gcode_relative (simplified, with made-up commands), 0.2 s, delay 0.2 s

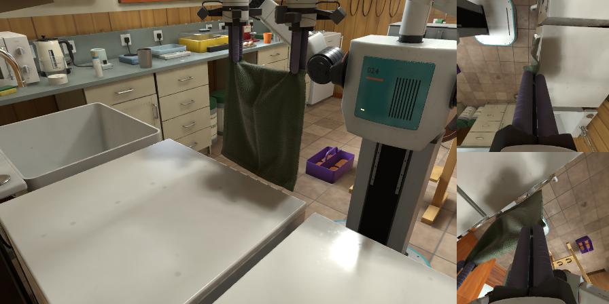R 453 -323 324, 1 0 -100, 26 -97 0, 9. L 452 -126 323, 1 0 -100, 96 26 1, 9. Camera 1100 282 488, -63 -63 -46, -70 72 -2

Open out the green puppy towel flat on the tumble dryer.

T1 G91 G1 X0.9 Y0.5 Z-0.1 A0.0 B0.0 C0.0 S4.0
T2 G91 G1 X0.8 Y0.5 Z-0.2 A0.0 B0.0 C0.0 S4.1
